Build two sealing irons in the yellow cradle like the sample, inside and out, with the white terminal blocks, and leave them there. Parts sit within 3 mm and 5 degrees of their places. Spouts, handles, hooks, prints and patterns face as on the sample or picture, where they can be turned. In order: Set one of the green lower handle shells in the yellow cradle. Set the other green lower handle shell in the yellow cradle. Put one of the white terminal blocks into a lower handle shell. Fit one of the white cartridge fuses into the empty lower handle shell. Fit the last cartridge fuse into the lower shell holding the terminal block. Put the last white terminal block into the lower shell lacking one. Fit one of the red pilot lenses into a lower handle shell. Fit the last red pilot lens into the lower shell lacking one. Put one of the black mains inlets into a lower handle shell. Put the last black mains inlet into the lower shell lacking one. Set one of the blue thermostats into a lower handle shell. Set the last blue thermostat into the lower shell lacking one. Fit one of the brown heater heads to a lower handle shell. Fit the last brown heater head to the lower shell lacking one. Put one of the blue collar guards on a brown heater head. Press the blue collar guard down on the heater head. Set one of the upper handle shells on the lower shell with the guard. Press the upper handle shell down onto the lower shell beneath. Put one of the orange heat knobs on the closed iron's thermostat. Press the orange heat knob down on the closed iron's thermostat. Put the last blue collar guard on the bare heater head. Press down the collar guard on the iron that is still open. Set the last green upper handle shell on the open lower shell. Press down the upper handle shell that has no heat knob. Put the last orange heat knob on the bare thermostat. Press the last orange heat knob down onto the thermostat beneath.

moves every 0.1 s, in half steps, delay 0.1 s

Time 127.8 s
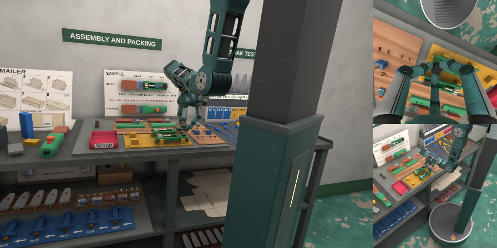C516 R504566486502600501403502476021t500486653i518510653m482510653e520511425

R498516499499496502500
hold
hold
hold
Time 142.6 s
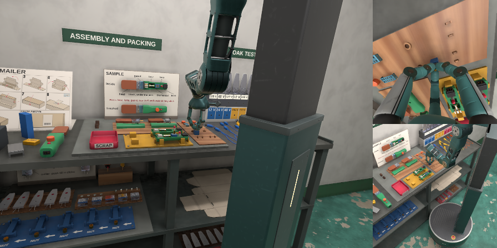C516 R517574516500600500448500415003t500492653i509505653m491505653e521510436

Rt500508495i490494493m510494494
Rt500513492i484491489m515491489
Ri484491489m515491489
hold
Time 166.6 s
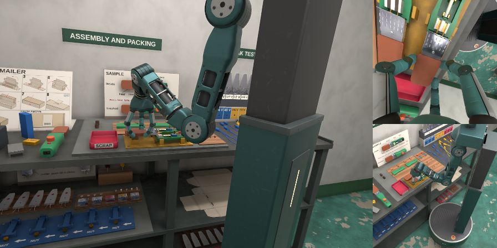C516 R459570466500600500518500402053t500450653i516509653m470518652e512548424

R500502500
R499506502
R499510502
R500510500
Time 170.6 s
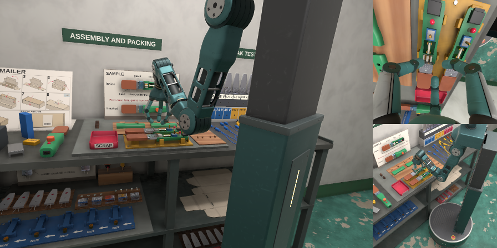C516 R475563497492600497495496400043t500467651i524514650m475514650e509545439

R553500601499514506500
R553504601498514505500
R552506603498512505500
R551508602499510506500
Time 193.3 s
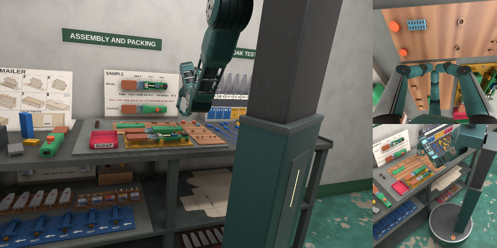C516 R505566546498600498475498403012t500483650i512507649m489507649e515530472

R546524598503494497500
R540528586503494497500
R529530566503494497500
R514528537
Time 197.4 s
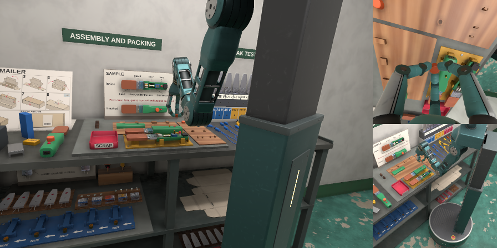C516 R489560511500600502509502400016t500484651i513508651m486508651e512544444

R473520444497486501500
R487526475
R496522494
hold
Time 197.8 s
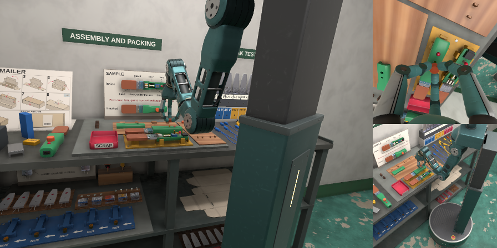C516 R485563501500600501517501401016t500484651i513508651m486508651e513546438

hold
R500500500m525484482
Rm525484482
R500502500m525484482
R502508501m525484482
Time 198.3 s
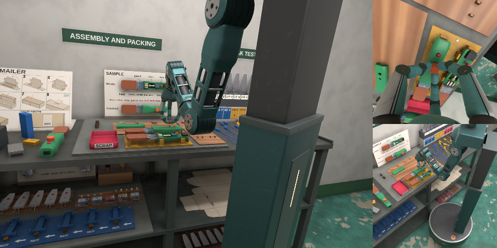C516 R485564501499600500517500401016t500484651i513508651m486508651e514546437

R503512499m525484482
R501512498m525484482
R500510500m525484482
R500510500m525484482
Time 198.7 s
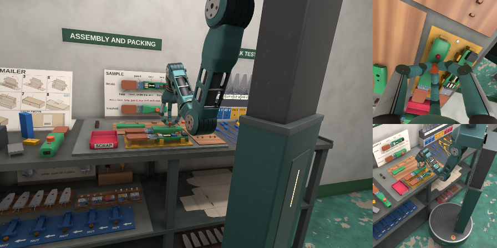C516 R485566501499600500517500401016t500484651i513508651m486508651e514546436

R500508500m525483482
Ri476486484m525483482
Rm525483482
Rm525483482
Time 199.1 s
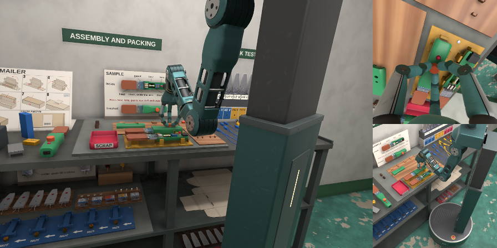C516 R485568501499600500517500401016t500484651i513508651m486508651e515546435

Rm525483482
Rt500511495i487492493m513491492
Rt500501500i499500500m501500500
Rt500499500i501500500m499500500
Rt500499500i501501500m499501500
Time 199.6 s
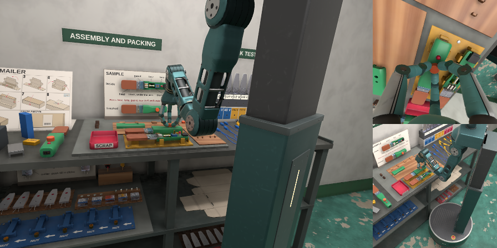C516 R485568501499600500517500401018t500483652i514508652m485509651e515546435

Rt500498499i501501499m499501499
Rt500498499i501501499
Rm499501500
hold
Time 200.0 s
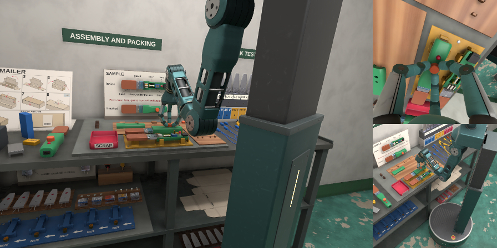C516 R485568501499600500517500401023t500480651i516509651m483510651e515546435

R500494500t500499501i503502501m498501501
R500482500t500498501m498501501
R501476494t500498501i503502501m498501501
R503478479t500498501
R503488473
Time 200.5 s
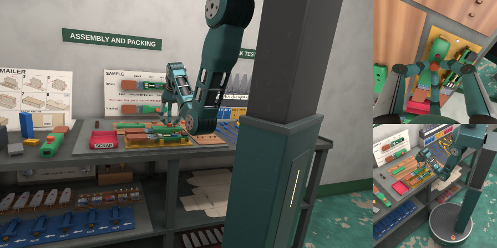C516 R485565501499600500517500401027t500478652i519511652m481511652e514546436

R504498476
R504506482
R501510492
R500516500
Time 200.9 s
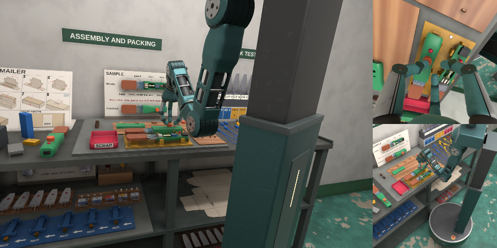C516 R486564496499600500517501401029t500477652i519511652m481511652e516547433

R498522504
R499526502
R500530500t500496502
R500530500t500495503
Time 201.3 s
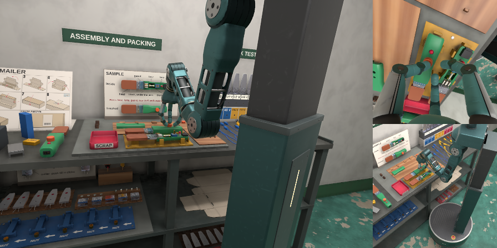C516 R486566497499600502517503401027t500481650i519511652m481511652e516547432

R499528497t500492504
R501520494t500490505
R500508491t500489506
R500496491t500488506
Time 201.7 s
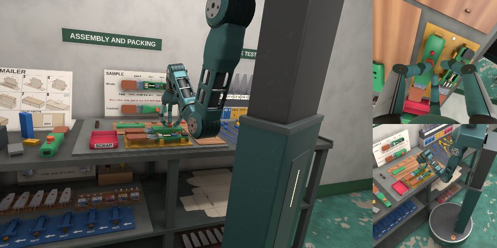C516 R486566497499600503516504401026t500482649i519511652m481511652e516547432

R500486496t500489505
R501482498t500492504
R500482500t500500501
R500488500t500506498
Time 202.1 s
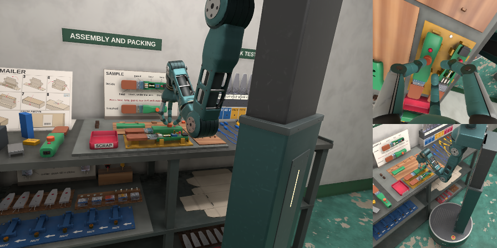C516 R486563496499600501517501401034t500469656i519511652m481511652e515547434

Rt500506497
hold
Rt500502499
hold
R504500506500502500500t500495499i505503500m494503500
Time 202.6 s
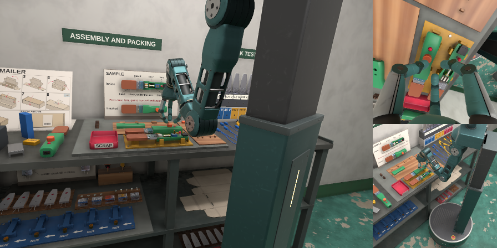C516 R486562496499600500517500401030t500476653i519511652m481511652e515547435

R510500518499506502500t500489500i510506501m490506501
R521502540498510504500t500485500i514508500m486508500
R534504566498516505500
R545506584497520507500
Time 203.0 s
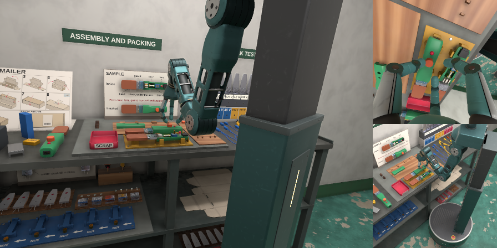C516 R489562502498600499511500401055t500464653i530518652m470518653e514545440

R550508593496520509500
R552508594496520509500
R551508596499518508500
R549508595499516508500
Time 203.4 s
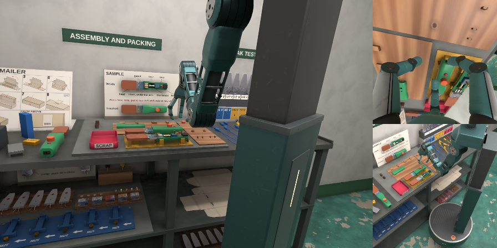C516 R499564521491600496497496400063t500460653i534520652m466520652e517541453

R549512595497514507500
R549514595497514507500
R549518595497512507500
R546522587497510507500
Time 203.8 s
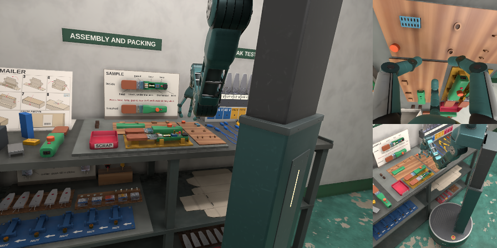C516 R508566538486599495488493401063t500460653i534520652m466520652e520535464

R540528573498508505500
R527530552500506504500
R512526527
R503520508
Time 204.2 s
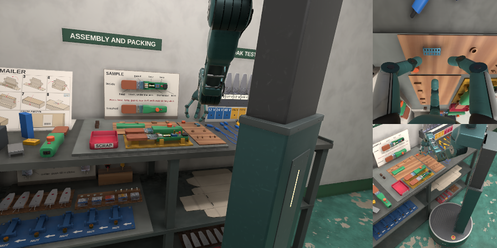C516 R517572555480598493482489402063t500460653i534520652m466520652e525526477

hold
hold
hold
hold
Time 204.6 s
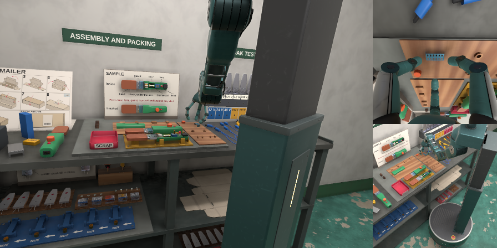C516 R517574555480598494482490402063t500460653i534520652m466520652e525526476

R500510500500502500500
R500520500
R500524500
R500522500
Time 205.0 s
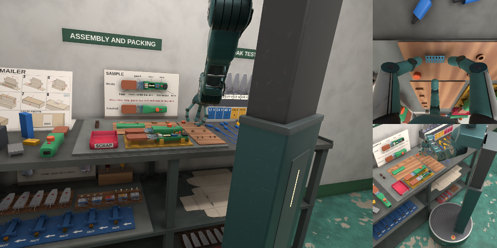C516 R517577555480598494481490402063t500460653i534520652m466520652e525526476

R500514500
hold
hold
Rt500513500i490494501
Rt500514500
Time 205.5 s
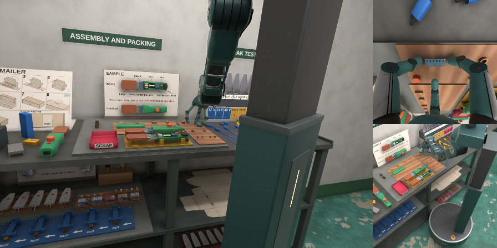C516 R517579555480598494481490402063t500461652i534520652m466520652e524527476

hold
R498502499i495497500
hold
hold
hold
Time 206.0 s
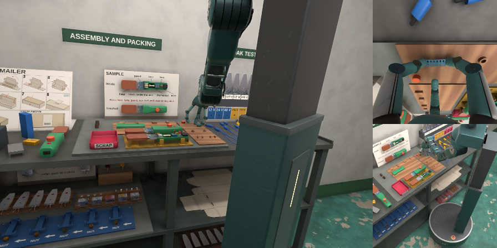C516 R517579555480598494481490402053t500470654i529517654m466520652e524527476

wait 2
R498490499
R494476493
R482462472500504500500
R467458448498506499500i494497498
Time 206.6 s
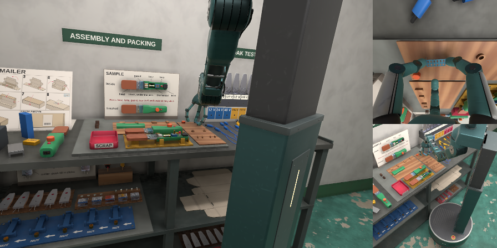C516 R516575554480598494481490402053t500470654i530517654m466520652e524527476

R454458427498508499500i493497498
R448464417498508499500i493497498
R445472409496508500500t500504499i493497499
R445476409496508500500i493497499
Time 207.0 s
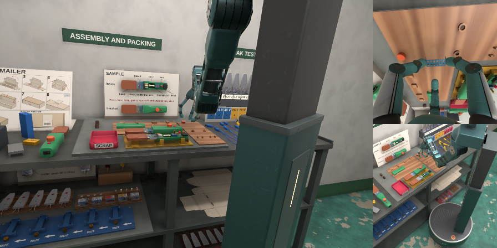C516 R505567536480598494474489404053t500470654i530517654m466520652e519536463

R443480408
R441482407498504499500
R441484407
R441486407497502501500
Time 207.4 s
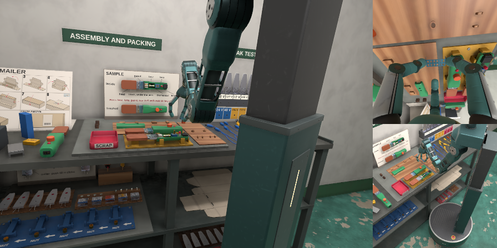C516 R495563519481598495471489405053t500470654i530517655m466520652e515541454

R441490407497500501500
R441492407
R441494407500496500500
R442496406500494500500
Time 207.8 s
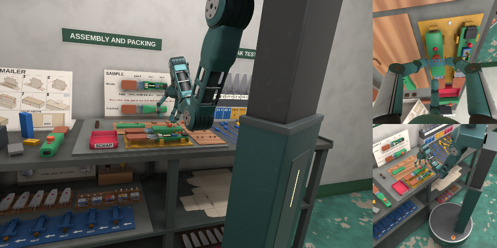C516 R482561500480598494471489405053t500470654i530517655m466520652e512544443

R441502407500492500500
R444510411499490502500
R453522424499490502500
R465530440
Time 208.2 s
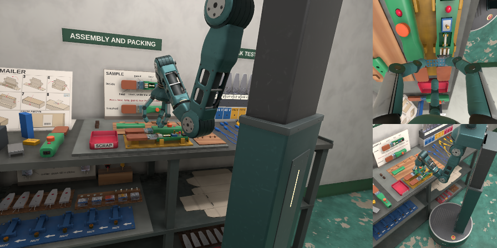C516 R469563479481598494478490403053t500470654i530517655m466520652e512547430

R478532466500496500500
R492528488
R498516499
hold
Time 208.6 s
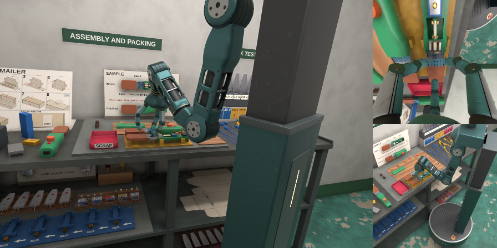C516 R466568474481598494479490403053t500470654i530517655m466520652e515548426

hold
hold
R500504500496500500500
R499508502494500499500
R501512503
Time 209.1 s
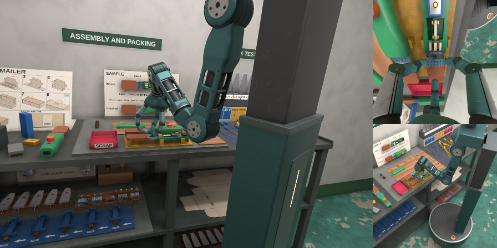C516 R466568474481598493480489403053t500470654i530517655m466520652e515548426

R499512502
R500512500
R500512500
hold
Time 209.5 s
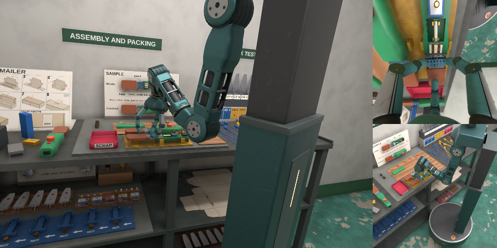C516 R466571475481598491479487403053t500470654i530517655m466520652e515548426

hold
R500500500
hold
Rt500503499i495497499
Rt500501500i498499500
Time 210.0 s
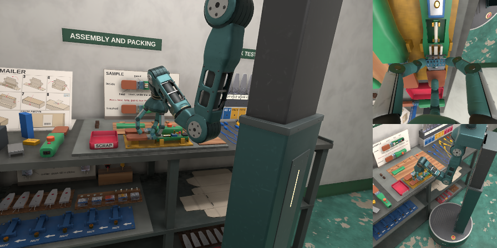C516 R466572475481598491479487403053t500470654i530517655m466520652e516548426

Rt500499500i501500500
Rt500499500i501501500m499501500
Rt500498500i502501500m498501500
Rt500498500i502501500m497502500
Rt500493499i505503499m494503500
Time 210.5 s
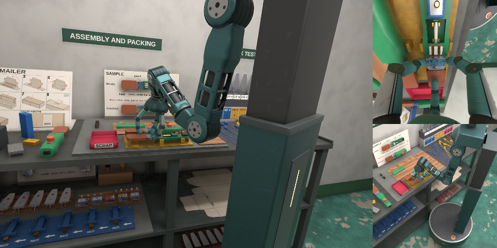C516 R466572475481598491479487403058t500468654i532519655m464521652e516548426

Rt500493499i503502498m496502500
Rt500495499i501501498m499501500
Rt500499499i499499498m502499500
Ri499499499m503498500
Rm504498500
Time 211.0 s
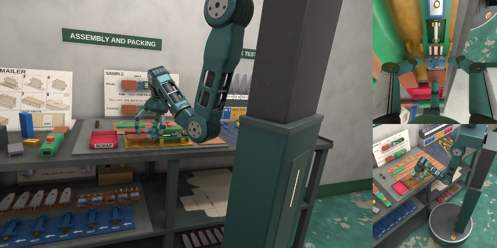C516 R466572475481598491479487403065t500461652i534520652m462522652e516548426

R500498500m504498500
R500486500m504498500
R500476496
R504480477
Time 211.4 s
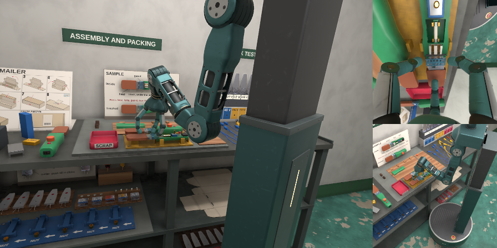C516 R466570475481598491479487403061t500462652i534519652m466520652e515548426

R510490458
R510498458i499500500
R507504470
R503510484
